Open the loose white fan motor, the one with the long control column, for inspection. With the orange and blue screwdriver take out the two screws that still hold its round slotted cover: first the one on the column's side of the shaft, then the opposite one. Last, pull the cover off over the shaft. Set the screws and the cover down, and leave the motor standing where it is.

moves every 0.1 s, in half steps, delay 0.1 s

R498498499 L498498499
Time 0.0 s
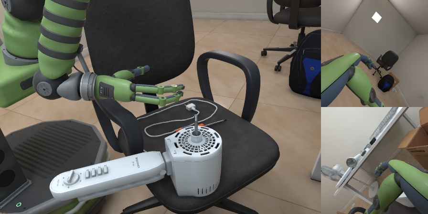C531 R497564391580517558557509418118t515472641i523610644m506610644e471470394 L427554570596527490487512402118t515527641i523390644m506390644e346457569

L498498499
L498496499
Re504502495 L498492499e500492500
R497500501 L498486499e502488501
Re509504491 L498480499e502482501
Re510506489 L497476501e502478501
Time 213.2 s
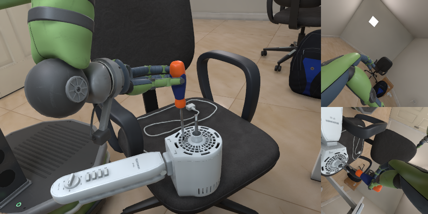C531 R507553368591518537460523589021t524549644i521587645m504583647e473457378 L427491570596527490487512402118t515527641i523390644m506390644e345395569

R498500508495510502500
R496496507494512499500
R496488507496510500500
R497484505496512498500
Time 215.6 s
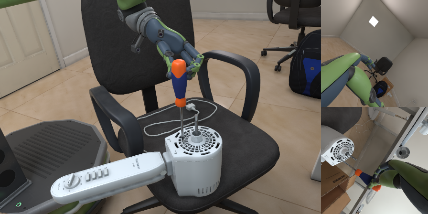C531 R502552378494519402597525499021t527549644i523587645m506583646e482448388 L427491570596527490487512402118t515527641i523390644m506390644e346395570

R497504501
hold
hold
R496502500
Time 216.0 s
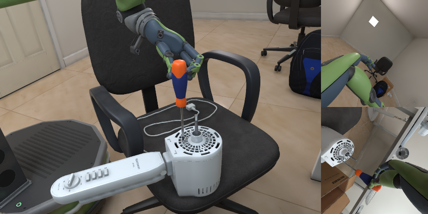C531 R502552378495519402597525500021t526549644i523587645m506583646e482448389 L427491570596527490487512402118t515527641i523390644m506390644e346395570

R495504502500498500500
R494506504499494502500
R492508503499492502500
R490510502501486503500
R489512499502480501500
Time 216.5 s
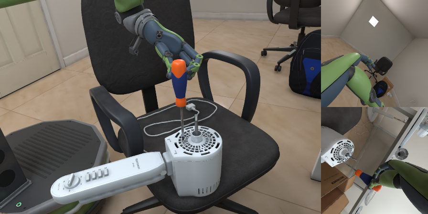C531 R502552378497518402597524502021t526549644i523587645m506583646e482449389 L428491570596527490487512402118t515527641i523390644m506390644e346395570

R484514497501472503500e496504494
R481516493501462503500e491504487
R478514487501448503500e489500486
R477514480502434505500e485490481
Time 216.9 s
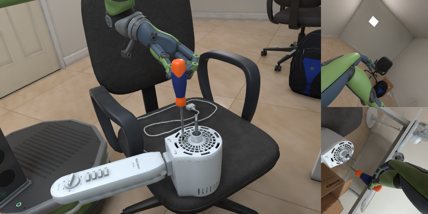C531 R501553378508518402596523512021t525549645i522587645m505583646e482449389 L427491570596527490487512402118t515527641i523390644m506390644e346395570

R477512473502424505500e485484481
R479512470501420507500e483486480
R482512469501418507500e481490480
R484512470499416506500
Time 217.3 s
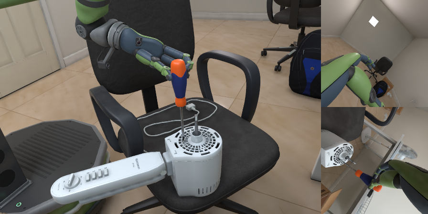C531 R501553375546517413585523548021t524549644i522587645m505583647e480448386 L427492570596527490487512402118t515527641i523390644m506390644e346395570

R489512468499416506500
R491512469498416508500
R493512468498416508500
R496512467496416507500
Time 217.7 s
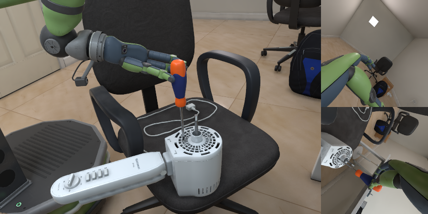C531 R501553373575517436560522577021t524549644i522587645m505583647e477447383 L427491570596527490487512402118t515527641i523390644m506390644e346395570

R501512467497416505500
R504512469496416505500
R508514470496416505500
R512514475496416505500e487532485
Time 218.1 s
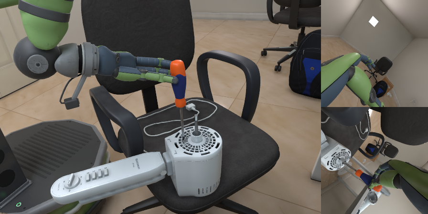C531 R503553370597517480516523596021t524549644i522587645m505583647e476449381 L427491570596527490487512402118t515527641i523390644m506390644e346395570

R516514477494416504500e483534480
R516512477494420504500
R511512483494440504500
hold
